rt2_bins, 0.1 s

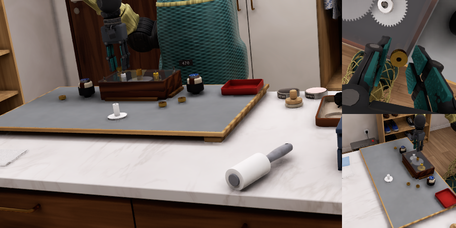R 618 -140 124, 0 0 -100, -5 -100 0, 35. Camera 2530 615 540, -91 -28 -29, -25 96 -13

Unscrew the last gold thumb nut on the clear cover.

0 128 128 128 128 128 83 174
